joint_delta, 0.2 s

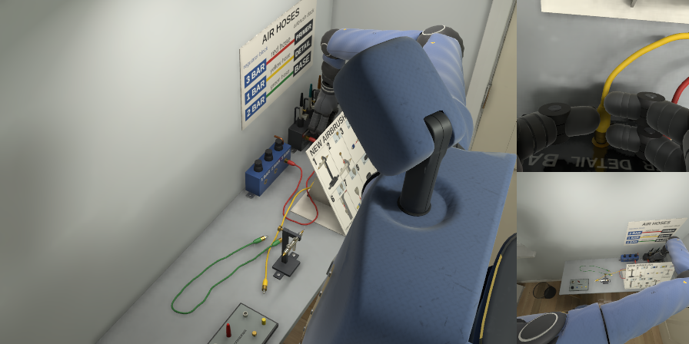R joints 36 80 -61 58 -61 7 -16, 512 -1004 42, 6 -1 -100, 12 99 0, 4, tips 0 -14 159, 15 10 161, -15 14 162. Torso joints 870. Base. Camera -11 581 1391, 32 -66 -68, -90 -43 -1

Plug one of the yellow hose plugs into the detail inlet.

R514488502481490493490496t500519487i500483489m500481489 B500500500
